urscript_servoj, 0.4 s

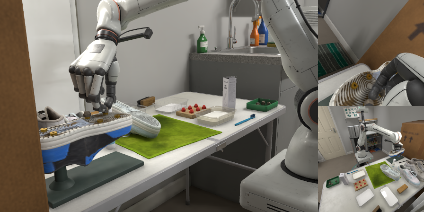R joints -24 21 84 11 94 -130, 499 356 858, -1 3 -100, -44 90 3, 2, tips 25 49 155, 26 81 157, 9 64 89, -14 61 79, -31 59 72. Torso joints 282. Base. Camera -164 844 1072, 66 -71 -24, -73 -68 -3
servoj([-0.4275, 0.3693, 1.4741, 0.2007, 1.6458, -2.2684])
rq_move(250)
set_thumb([0.025, 0.049, 0.155])
set_index([0.026, 0.081, 0.157])
set_middle([0.009, 0.064, 0.089])
set_ring([-0.014, 0.061, 0.079])
set_little([-0.031, 0.059, 0.072])
set_torso([0.282])
set_base([0.000, 0.000, 0.0000])

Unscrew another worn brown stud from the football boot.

servoj([-0.4245, 0.3437, 1.5066, 0.2332, 1.5875, -2.1916])
rq_move(255)
set_thumb([0.025, 0.050, 0.154])
set_index([0.026, 0.080, 0.157])
set_little([-0.031, 0.059, 0.073])
set_base([0.000, 0.000, 0.0001])
